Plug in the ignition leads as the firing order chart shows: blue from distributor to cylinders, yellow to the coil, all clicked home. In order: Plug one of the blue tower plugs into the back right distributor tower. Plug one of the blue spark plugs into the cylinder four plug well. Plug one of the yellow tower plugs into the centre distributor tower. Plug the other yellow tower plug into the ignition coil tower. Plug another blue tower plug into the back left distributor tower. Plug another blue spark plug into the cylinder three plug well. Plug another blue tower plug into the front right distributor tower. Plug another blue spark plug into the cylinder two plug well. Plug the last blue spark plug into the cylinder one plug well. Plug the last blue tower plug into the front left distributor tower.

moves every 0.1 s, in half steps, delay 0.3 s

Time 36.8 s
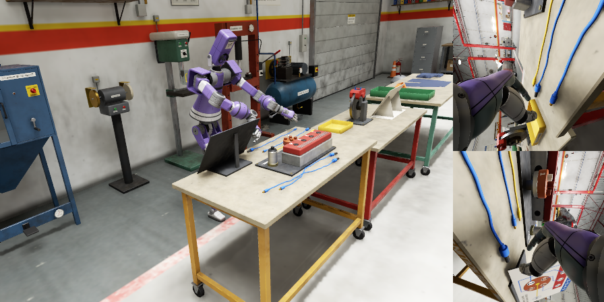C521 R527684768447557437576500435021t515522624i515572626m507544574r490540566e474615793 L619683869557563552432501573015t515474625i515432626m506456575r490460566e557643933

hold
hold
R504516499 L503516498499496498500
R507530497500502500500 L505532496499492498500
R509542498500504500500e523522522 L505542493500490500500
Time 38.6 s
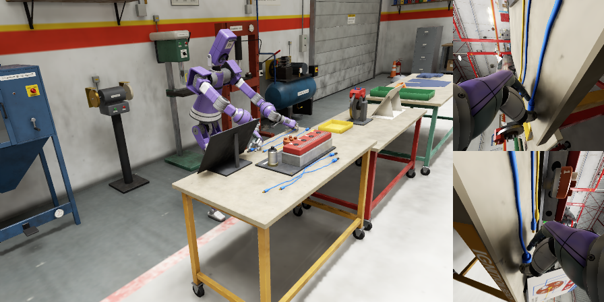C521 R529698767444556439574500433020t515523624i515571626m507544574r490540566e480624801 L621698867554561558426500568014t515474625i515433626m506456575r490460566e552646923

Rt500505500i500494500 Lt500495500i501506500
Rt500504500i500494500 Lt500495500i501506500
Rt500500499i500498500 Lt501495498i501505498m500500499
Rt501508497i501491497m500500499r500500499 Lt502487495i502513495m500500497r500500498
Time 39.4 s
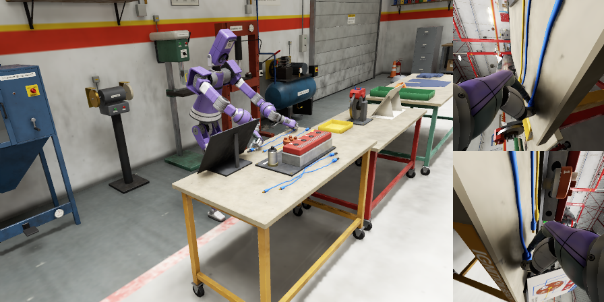C521 R529698767444556439574500433008t515530624i515561625m507544573r490540565e480624800 L621698867554561558426500568002t515465624i516441625m506456572r490460564e552646923

Rm500500497r500500497 Lm500500497r500500497
Rm500500497r500500497
Lm500500497r500499497
Rm500500497r500501497 Lr500503499
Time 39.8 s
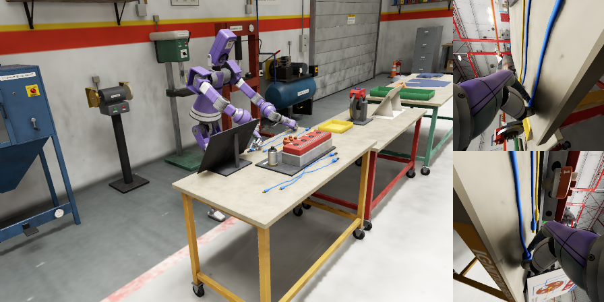C521 R529698767444556439574500433006t515531624i515561625m507544569r490541561e480624800 L621698867554561558426500568002t515465624i517441625m507456569r490460560e552646923

Lm500500498r500503500
Rm500500497r500501498
hold
Rm500501498r499501499
hold
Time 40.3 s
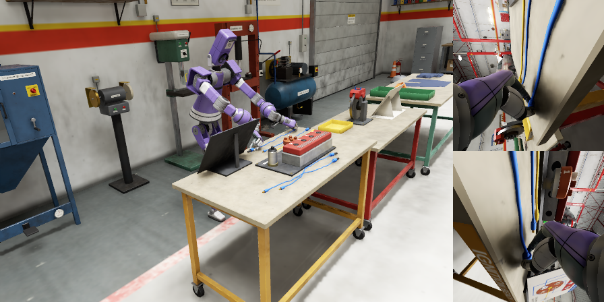C521 R529698767444556439574500433006t515531624i515561625m507544564r490542557e480624800 L621698867554561558426500568002t515465624i517441625m507456565r490462559e552646923

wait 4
Rr500498501
hold
Rr500498501
Rr501498501
Rr501498501
Rr500498501
hold
hold
hold
R501480502503500498500 L499482498497500502500
R504460505508500494500 L498460497494500505500e516488520
R504442505511500491500 L496442495489500509500e523482525
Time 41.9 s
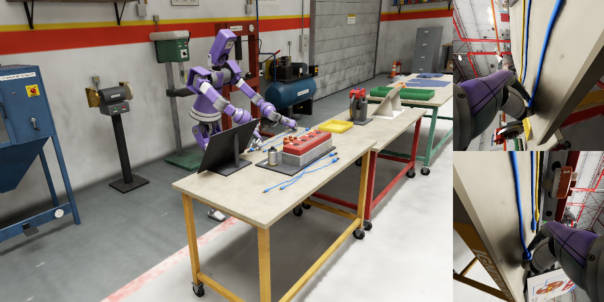C521 R529698767444556439574500433007t515531624i515561625m507545563r490538559e480624800 L621698867554561558426500568002t515465624i517441625m507456565r490462559e552646923

R505432506511498488500 L492434493486500511500
R509422505512494483500e466448463 L486430486482502509500
R511422507512492477500e458448464 L478436476478504505500
R512428506509490473500e453458471 L472448468474506503500
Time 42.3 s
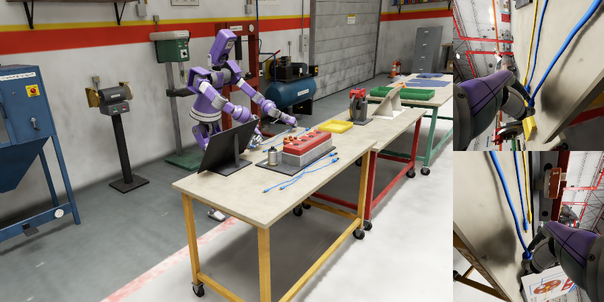C521 R530689768448562442574500433007t515531624i515561625m507545563r490538559e474616794 L620689866551567554426501568002t514465624i517442625m507456565r490462559e556643928

R514436504506486469500e452468475 L467458462472506500500
R514440504503486469500e451472478 L463462458469506497500
R512444506505486471500e452478482 L462466459469508497500
R514440504503484469500e452478485 L462462459468508498500
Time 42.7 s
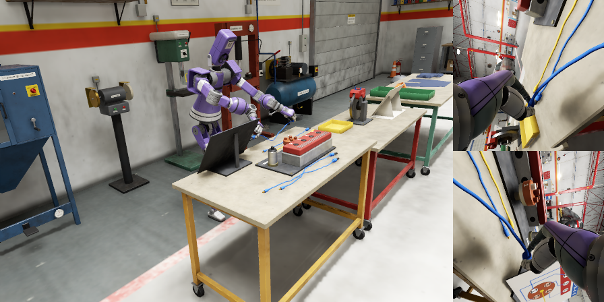C521 R533673770465575443578490439007t515531624i515561625m507545563r490538559e464606787 L614676860550577539429511570002t514465624i517442625m507456565r490462559e557643932

R514442504503484469500 L462464456468508498500
R512446503505486471500 L461466457468508498500
R512444503505486468500 L462464456468508498500
R512444503505486468500 L463466458469508497500
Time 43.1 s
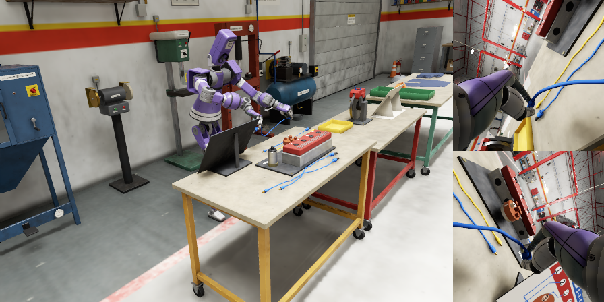C521 R537660771490582443581473447007t515531624i515561625m507545563r490538559e454602783 L606668850553583516433529569001t513465624i517442625m507456565r490462559e554646933

R512444503503484469500 L462466459469508497500
R514444504503484469500e459486497 L462464459466508496500e486512496
R512446503505486471500 L465468459468508498500
R510458502504488476500 L471474467475506497500
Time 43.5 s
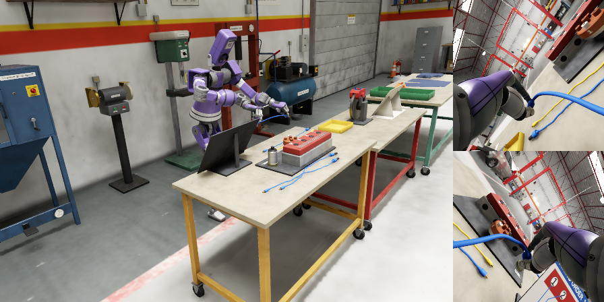C521 R540649772513583446578458454007t514531624i515561625m507545563r490538559e446600782 L599662840555583496437544564001t512465624i517442625m507456565r490462559e552648932

R507472502502492483500 L478480476483504498500
R504486502501496492500 L490492488492502499500
hold
R502500499
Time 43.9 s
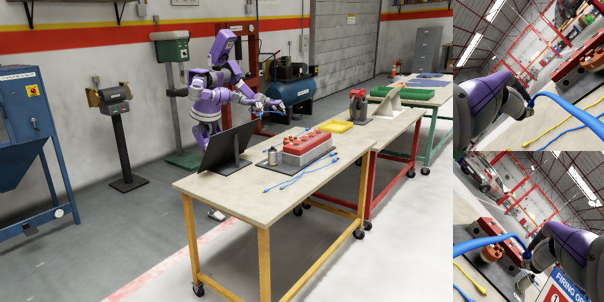C521 R544637773537579451572442461007t514531624i515561625m507545563r490538559e438598782 L590654830556578473442560555001t512465624i517442625m507456565r490462559e548651930

hold
R500500500
hold
hold
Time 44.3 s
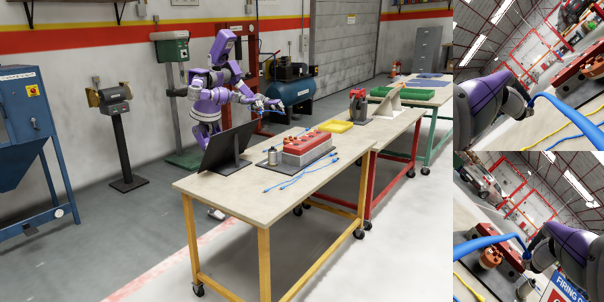C521 R545636773539578452571441462007t514531624i515561625m507545563r490538559e437598782 L590653829556578470443562554001t512465624i517442625m507456565r490462559e548652930

hold
B502499501
B508494503
B517488507
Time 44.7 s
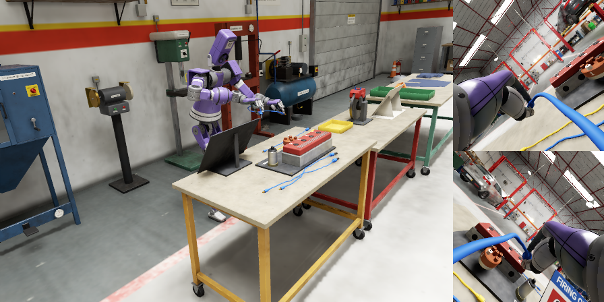C521 R545636773539578452571441462007t514531624i515561625m507545563r490538559e437598782 L590653829556578470443562554001t512465624i517442625m507456565r490462559e548652930

R502504493502500499500 B526482511
L502502493 B534477514
R502502496 B541473516
B545470518
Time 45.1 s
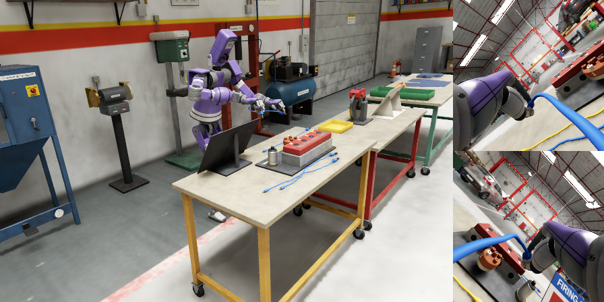C521 R548635769540578452571440463007t514531624i515561625m507545563r490538559e442598774 L592653826556577471442562553001t511465624i517442625m507456565r490462559e550652924

B548468519
B550466520
B549467520
B548468520
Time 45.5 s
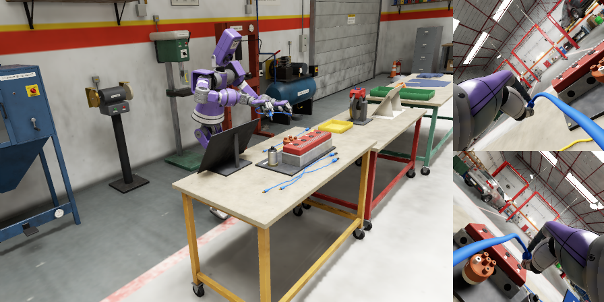C521 R563636752543578455573440466007t514531624i515561625m507545563r490538559e457598751 L604653812558577474439562550001t511465624i517442625m507456565r490462559e557652907

B544470518
B538474515
B532479513
B523484510
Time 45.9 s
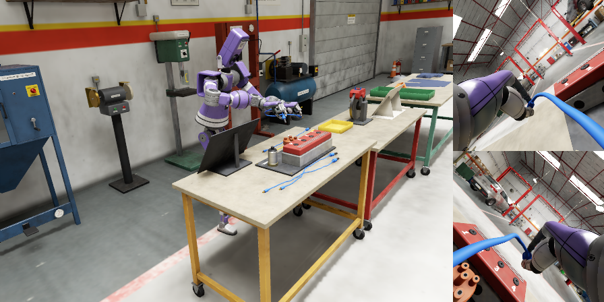C521 R581636734546578457575440471007t514531624i515561625m507545563r490538559e475598727 L619653796559578478436562546001t511465624i517442625m507456565r490462559e565652889

B515490506
B506496502
hold
hold
